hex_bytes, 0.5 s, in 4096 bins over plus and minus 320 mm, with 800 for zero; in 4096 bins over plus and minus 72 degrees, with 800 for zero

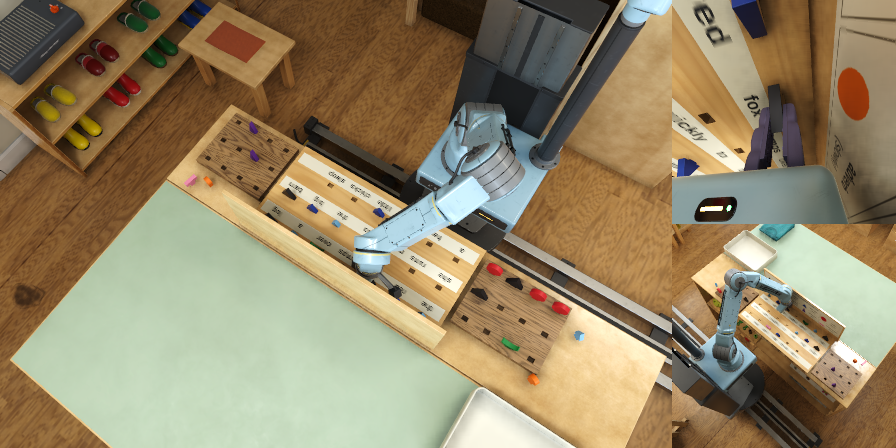R 0 1313 368, -7 99 -9, -56 -11 -82, 11. Base. Camera 1342, -6 93 37, 100 6 0

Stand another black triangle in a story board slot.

7FC7FB7F88077FD802B15800800800
